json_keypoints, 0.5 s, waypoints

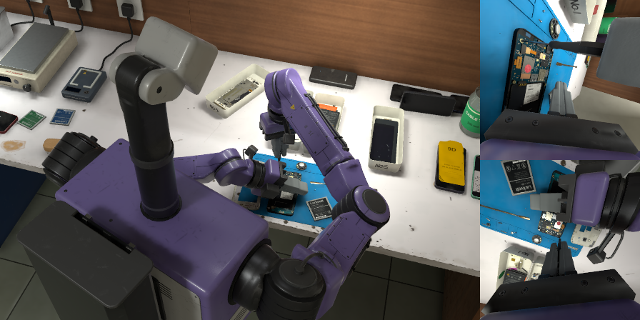R 508 45 94, 0 0 -100, -80 59 0, 7. L 481 -43 33, 57 -67 -47, 24 -41 88, 0. Base. Camera -346 -445 1165, 54 39 -75, 58 -81 0
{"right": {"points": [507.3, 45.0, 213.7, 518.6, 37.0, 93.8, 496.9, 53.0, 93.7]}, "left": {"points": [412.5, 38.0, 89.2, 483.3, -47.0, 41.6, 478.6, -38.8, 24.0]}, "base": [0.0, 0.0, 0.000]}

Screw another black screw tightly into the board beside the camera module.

{"right": {"points": [507.1, 44.7, 216.2, 517.3, 46.4, 96.3, 497.5, 43.2, 96.2]}, "left": {"points": [412.4, 37.9, 89.4, 483.2, -47.2, 41.9, 478.4, -38.8, 24.0]}}
